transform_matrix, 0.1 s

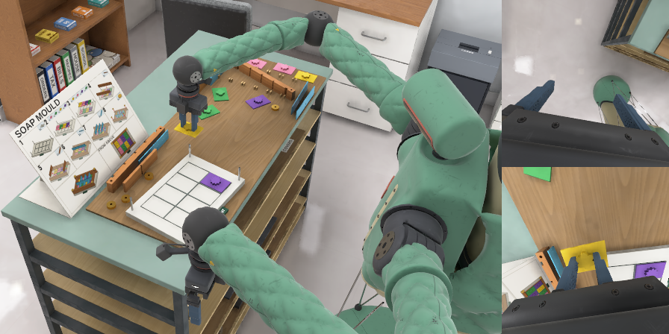R 801 -166 112, 1 0 -100, -99 14 -1, 29. L 467 510 263, 0 0 -100, 0 -100 0, 110. Base. Camera 202 1159 1289, 20 -70 -68, -95 -32 5
right matrix: -0.135 -0.991 0.008 0.801 -0.991 0.135 -0.004 -0.166 0.003 -0.009 -1.000 0.112; gripper: 0.029
left matrix: 1.000 0.000 -0.003 0.467 0.000 -1.000 -0.002 0.510 -0.003 0.002 -1.000 0.263; gripper: 0.110
base: 0.000 0.000 0.000

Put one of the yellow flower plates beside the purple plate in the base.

right matrix: -0.161 -0.987 0.004 0.763 -0.987 0.161 0.003 -0.112 -0.004 -0.003 -1.000 0.111; gripper: 0.000
left matrix: 1.000 0.000 -0.002 0.467 0.000 -1.000 0.000 0.509 -0.002 0.000 -1.000 0.263
